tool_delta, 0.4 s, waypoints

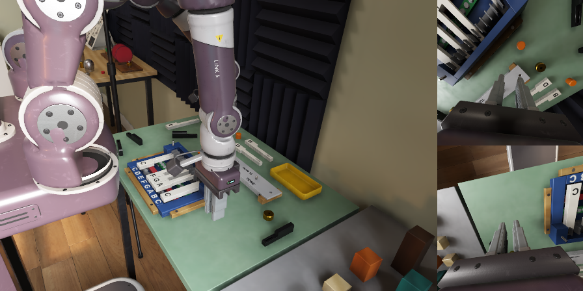R 13 462 513, 0 100 0, -55 0 84, 16. L 29 463 813, -1 100 0, 36 1 93, 26. Base. Camera 541, 2 50 86, 100 -5 0

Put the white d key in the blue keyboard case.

R500500500500500500500 L437575509495499565500 B500500500
